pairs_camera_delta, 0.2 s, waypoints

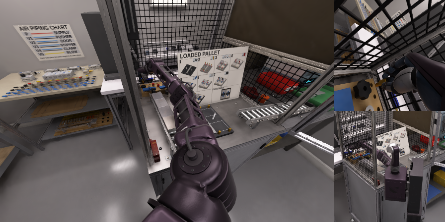R -164 -216 757, -12 44 89, -79 -58 18, 4, tips 12 31 105, 21 49 106, 5 47 105, -8 34 49, -18 34 44. Base. Head -60 43. Camera 448, 0 -73 -68

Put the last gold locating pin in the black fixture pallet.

position x=+19 y=+2 z=-13 rotation rx=-3.9 ry=+5.3 rz=+6.4 grip=-4 thumb thumb_x=+2 thumb_y=+11 thumb_z=-4 index index_x=-2 index_y=-6 index_z=-2 middle middle_x=+0 middle_y=-4 middle_z=-2 ring ring_x=-1 ring_y=+1 ring_z=-1 little little_x=+0 little_y=+0 little_z=+0 | base forward=+0 left=+0 turn_left=+0.0
